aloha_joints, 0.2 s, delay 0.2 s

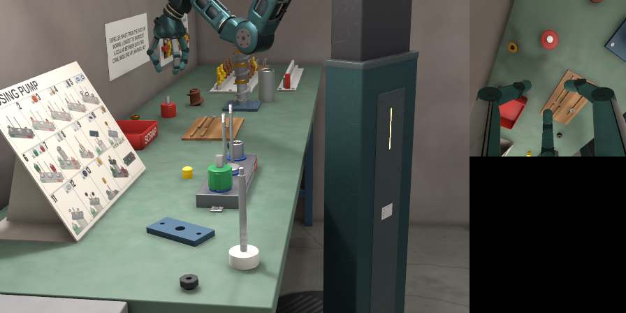R joints -5 25 101 19 -90 156, 545 79 173, 1 0 -100, -81 -59 0, 63, tips 0 -40 152, 35 20 152, -34 20 152. Torso joints 737. Base. Camera -978 1290 477, 69 -66 -29, -70 -71 -3
[-0.094, 0.436, 1.766, 0.331, -1.571, 2.714, 0.42, 0.000, -0.040, 0.152, 0.035, 0.020, 0.152, -0.034, 0.020, 0.152, 0.737, 0.000, 0.000, 0.000]

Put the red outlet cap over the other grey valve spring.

[0.005, 0.589, 1.329, 0.399, -1.336, 2.531, 0.42, 0.000, -0.040, 0.152, 0.034, 0.020, 0.152, -0.034, 0.020, 0.152, 0.737, 0.000, 0.000, 0.000]
